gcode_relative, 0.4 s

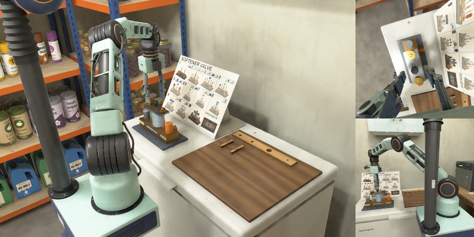R 446 448 196, -1 0 -100, 100 0 -1, 60. Base. Camera -235 -722 784, 50 73 -46, 81 -59 -7

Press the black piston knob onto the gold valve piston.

G91 G1 X-11.1 Y-11.4 Z67.4
